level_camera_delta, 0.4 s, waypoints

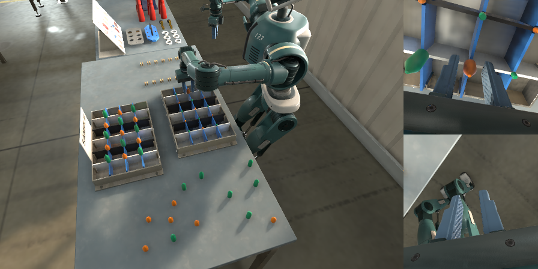R 76 727 1377, 0 100 0, 34 0 94, 24. L -68 818 990, 1 100 0, -96 1 -29, 32. Base. Camera 898, 0 76 65, 100 0 0

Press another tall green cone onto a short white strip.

R500500500 L564475359500500500500 B500500500
